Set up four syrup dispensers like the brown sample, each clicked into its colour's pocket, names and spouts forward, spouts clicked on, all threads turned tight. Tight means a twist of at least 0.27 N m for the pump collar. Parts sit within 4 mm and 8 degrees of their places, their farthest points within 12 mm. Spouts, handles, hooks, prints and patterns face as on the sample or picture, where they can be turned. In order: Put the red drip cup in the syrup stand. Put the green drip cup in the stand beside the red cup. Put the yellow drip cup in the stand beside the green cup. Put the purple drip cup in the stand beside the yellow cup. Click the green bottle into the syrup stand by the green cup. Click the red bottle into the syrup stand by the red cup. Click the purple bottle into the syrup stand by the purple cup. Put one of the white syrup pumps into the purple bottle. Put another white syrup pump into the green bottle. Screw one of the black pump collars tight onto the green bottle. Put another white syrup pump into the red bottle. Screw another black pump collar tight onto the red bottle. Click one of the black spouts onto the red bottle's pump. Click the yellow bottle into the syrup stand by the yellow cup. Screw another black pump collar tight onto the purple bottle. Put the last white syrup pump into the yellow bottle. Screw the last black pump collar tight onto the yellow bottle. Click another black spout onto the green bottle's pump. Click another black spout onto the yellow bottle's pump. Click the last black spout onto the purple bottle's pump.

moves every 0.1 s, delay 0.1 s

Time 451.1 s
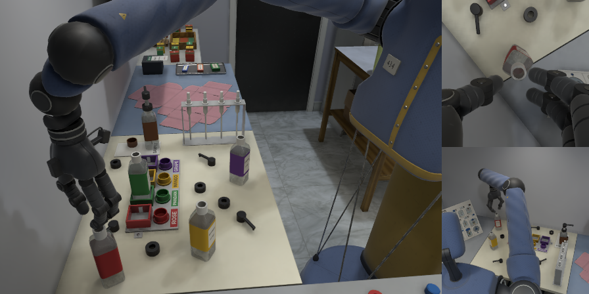C534 R436622373501600499585498448032t500472677i515526678m485526678e510518456

R504532501
R502527500
R503516500
hold
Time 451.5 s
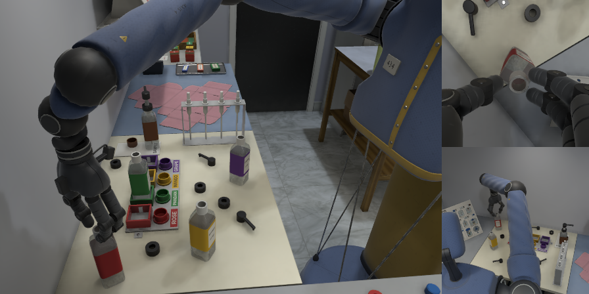C534 R436635373502600499585498448032t500472677i515526678m485526678e507524457

hold
hold
hold
hold
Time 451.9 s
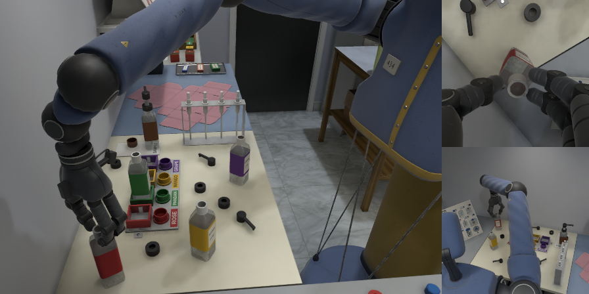C534 R437635373501600499585498448032t500472677i515526678m485526678e507524457

R501499499t500509500i500492500m500492500
R501499499500501500500t500512500i500489500m500488500
Rt500507500i500493500m500493500
Rt500508497i500494498m500494498
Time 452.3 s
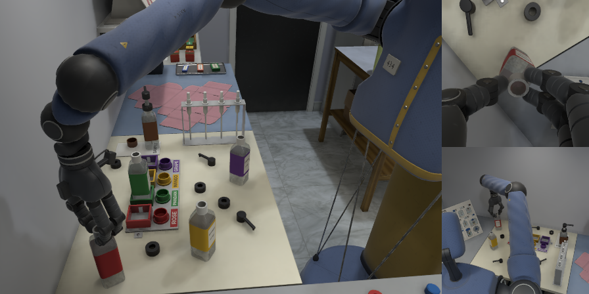C534 R436635373502600499585498447017t500480677i515520679m485519679e507524457

Rt500519491i500486494m500487494
R501497500t500527486i500480491m500480491
R502490501
R503481504500501500500t500526486i500479491m500479491
R504470515500505500500t500526486m500478490
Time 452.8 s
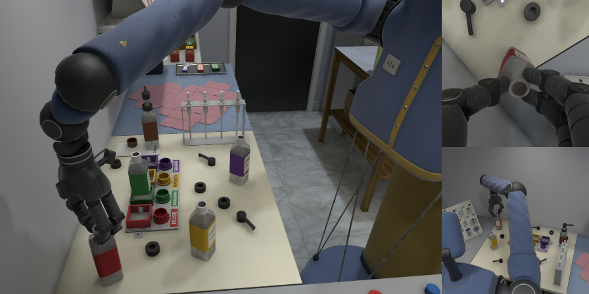C534 R437633373502600499585498447013t500483675i515519677m485518678e508522458

R506465528499509500500i500478490
R508465543499513499500e488473551
R510470553499515498500e487475560
R511477559499517498500
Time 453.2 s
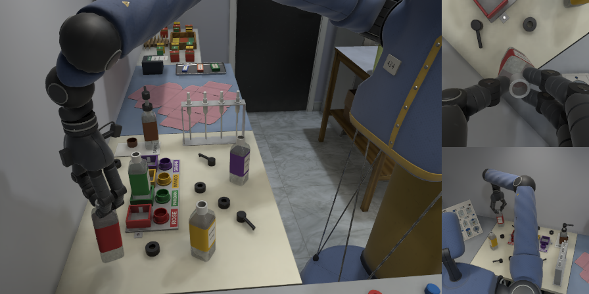C534 R439619386501600498576498435013t500483675i515519677m485518677e503509480

R513485560499517498500
R513497559500516498500
R512508554500514498500e490505555
R509517539500510498500
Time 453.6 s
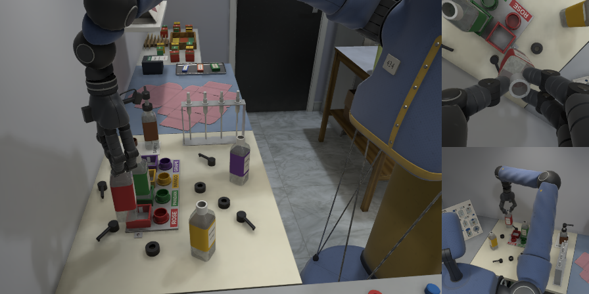C534 R444615410501600496559496420013t500483675i515519677m485518677e499506510

R506518521500506498500
R503512507
R502504501501501499500
hold
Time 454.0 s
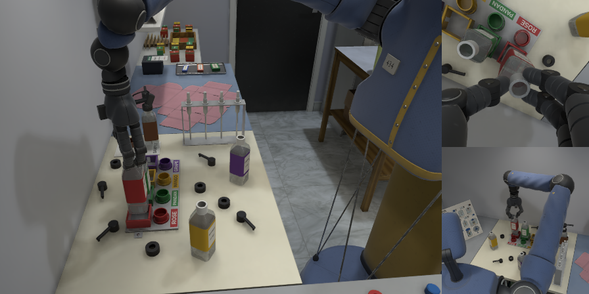C534 R445622419503600495553495415013t500483675i515519677m485518677e497509515

R502498500
hold
hold
hold
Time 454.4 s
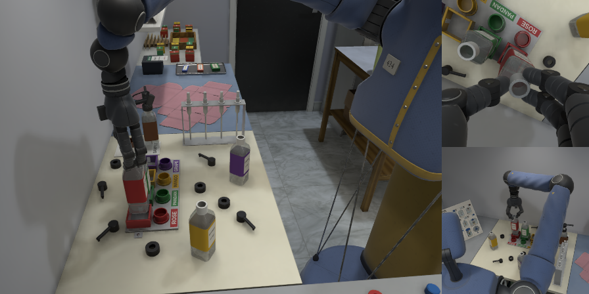C534 R445621419503600496552495415013t500483675i515519677m485518677e497509516

R501498498
hold
R501498499
hold
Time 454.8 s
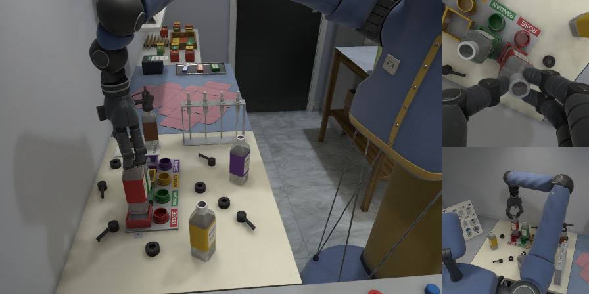C534 R445621419503600496552495415013t500483675i515519677m485518677e497509515

hold
R500505501499500500500
R498513501
R498518501
R500519500
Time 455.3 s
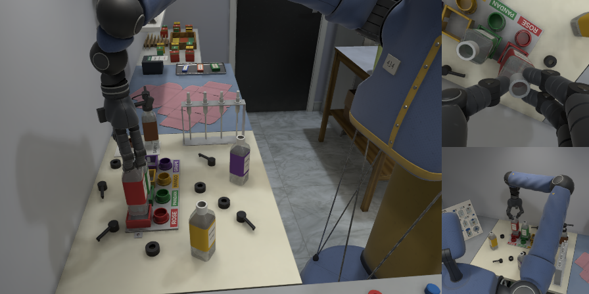C534 R444625419503600495552494415013t500483675i515519677m485518677e496513516

R502518499
R503516499
R502512499e497510497
R502511500e498508498
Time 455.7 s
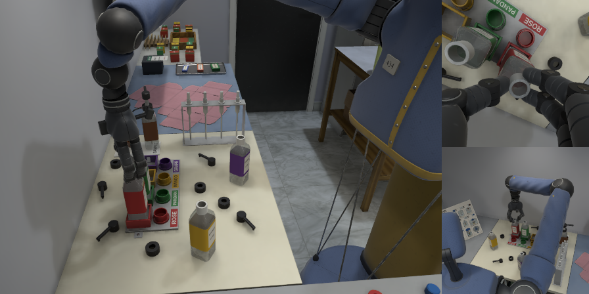C534 R444633419503600495552494415013t500483675i515519677m485518677e495517516

R501511500e498508497
R501513500
R501513500
R501513500
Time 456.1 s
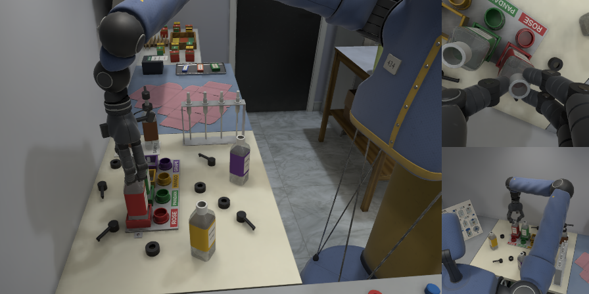C534 R444634419503600494553493415013t500483675i515519676m485518677e495517516

hold
hold
R501504500
R501496500
R501495499
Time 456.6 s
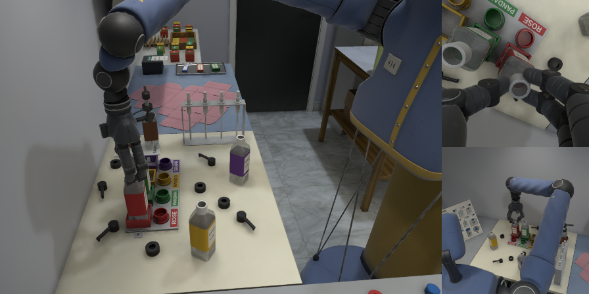C534 R444633419504600494553493415013t500483674i515519676m485518677e495517516

hold
hold
hold
hold
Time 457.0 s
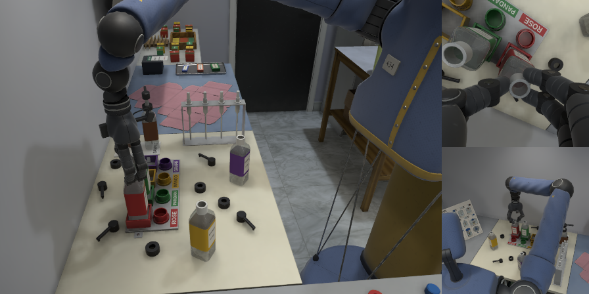C534 R444633419503600495553494415013t500483675i515519677m485518677e495517516

R501497499t500514494i500489496m500489496
R501498500t500501500i500499500m500499500
Rt500499500i500501500m500501500
R501496499t500498500i500502500m500502500
R501489499t500497499i500503499m500503499
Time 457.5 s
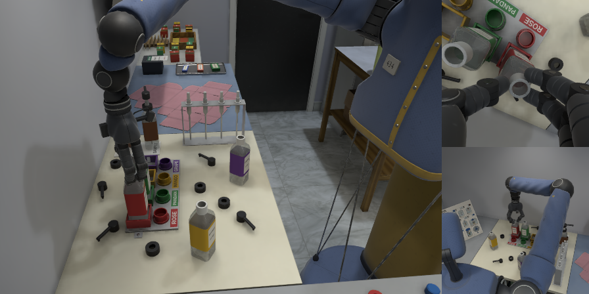C534 R444633419503600495553494415018t500480675i515521677m485521678e495516516

R502480500t500497499i500503499
R505468501500498500500m500502500
R511460505500494500500t500498500i500501500m500502500e508476506
R527463515500488501500t500497501i500501501m500502501e510472521
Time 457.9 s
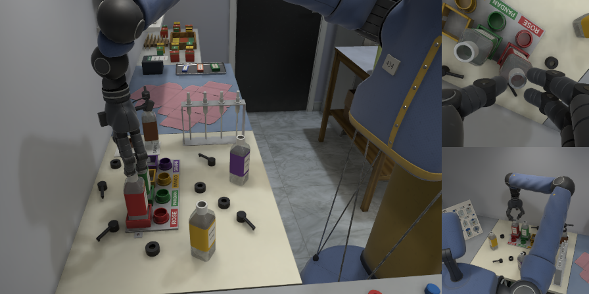C534 R446621420503600495556494417024t500477674i515524677m485523677e497509518

R544472525500483501500t500496502i500502501m500502501e511474536
R554483532500479501500t500496502m500502501e511480543
R558488535501476501500e512483543
R559492535501475500500e512485540
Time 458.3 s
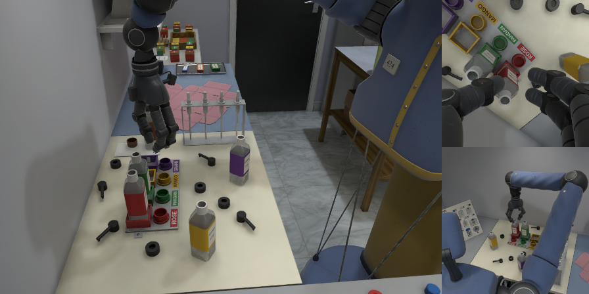C534 R466613433501600496577496437030t500473676i515526677m485525678e503498536

R559493533501474500500t500499500i500501501m500501500e513486538
R559492533501473500500e514487536
R560493534502473500500e515489535
R559496535502474499500e514492534
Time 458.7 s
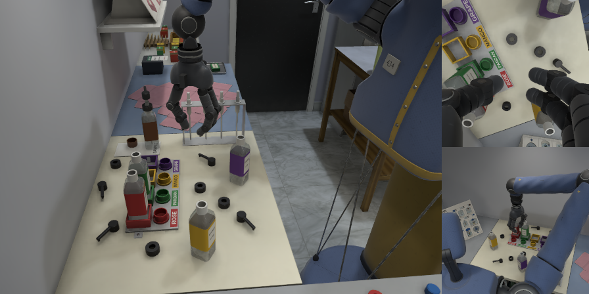C534 R490610447500600497595499470032t500472676i515527678m485526678e510492552

R559502534501475499500e513495533
R556512532501477499500
R549522528502481499500
R534527519501487499500
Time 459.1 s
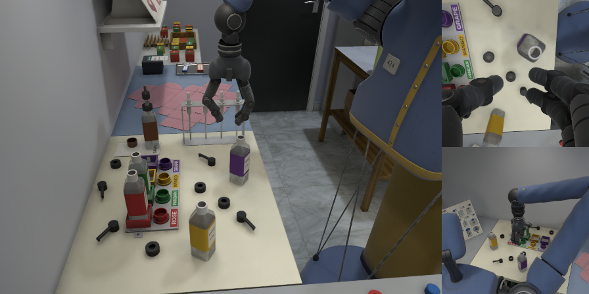C534 R513614461500600499600500502032t500472676i515527678m485526678e514491564

R520526510501492499500e494514505
R509516503501496499500
R504505500
hold
